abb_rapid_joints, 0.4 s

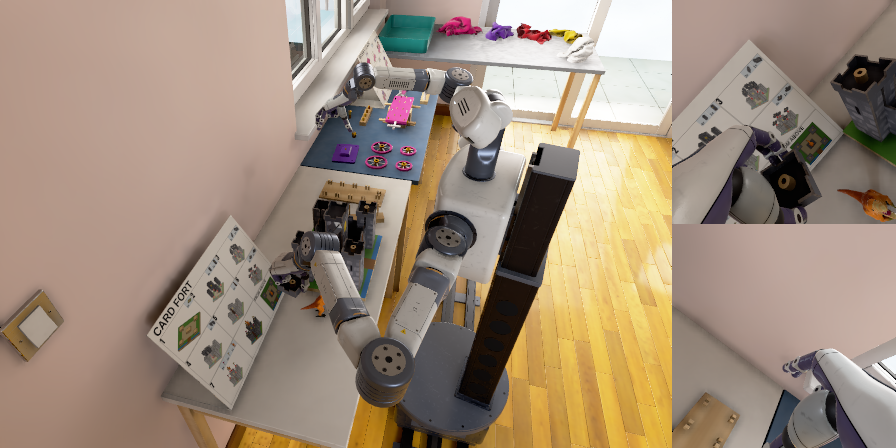R joints 117 60 -105 93 90 -63 22, 617 -316 272, 0 0 -100, 98 22 0, 96, tips 15 -13 123, 24 104 125, 6 106 125, -10 40 66, -21 39 60. L joints 100 92 -93 137 70 -67 44, 421 334 176, 0 0 -100, -100 8 0, 54, tips 15 -12 125, 23 -82 126, 6 -82 125, -10 -43 56, -22 -41 51. Torso joints 559. Base. Camera -45 977 1060, 35 -67 -65, -90 -44 -2
T_ROB_R: MoveAbsJ [116.8,59.6,-105.0,93.2,90.1,-62.9,22.5], vmax, fine, tool0;
T_ROB_R: g_MoveTo 96.0;
T_ROB_R: Set_thumb [15.0,-12.6,122.6];
T_ROB_R: Set_index [23.5,104.1,124.9];
T_ROB_R: Set_middle [6.1,106.3,124.9];
T_ROB_R: Set_ring [-9.8,40.5,65.7];
T_ROB_R: Set_little [-21.4,38.7,59.7];
T_ROB_L: MoveAbsJ [100.3,92.3,-92.9,136.7,70.0,-67.5,44.1], vmax, fine, tool0;
T_ROB_L: g_MoveTo 54.4;
T_ROB_L: Set_thumb [15.2,-12.2,124.6];
T_ROB_L: Set_index [23.3,-81.6,125.5];
T_ROB_L: Set_middle [6.4,-81.6,125.1];
T_ROB_L: Set_ring [-10.4,-43.2,55.7];
T_ROB_L: Set_little [-21.8,-41.4,50.8];
Set_torso [559.3];
Set_base [0.0,0.0,0.0];

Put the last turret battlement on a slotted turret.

T_ROB_R: MoveAbsJ [117.0,59.6,-104.9,93.1,90.3,-63.1,22.3], vmax, fine, tool0;
T_ROB_R: Set_index [23.6,105.7,123.7];
T_ROB_R: Set_middle [6.1,106.5,124.9];
T_ROB_R: Set_ring [-9.9,40.8,65.2];
T_ROB_R: Set_little [-21.2,38.8,59.8];
T_ROB_L: MoveAbsJ [105.0,70.4,-89.7,136.5,69.9,-81.2,67.2], vmax, fine, tool0;
T_ROB_L: g_MoveTo 39.4;
T_ROB_L: Set_thumb [15.9,-21.1,123.4];
T_ROB_L: Set_index [23.7,-77.9,124.5];
T_ROB_L: Set_middle [6.3,-77.1,124.3];
T_ROB_L: Set_ring [-10.6,-43.6,55.4];
T_ROB_L: Set_little [-21.4,-41.4,50.8];
Set_torso [557.0];
Set_base [0.0,-0.1,0.0];
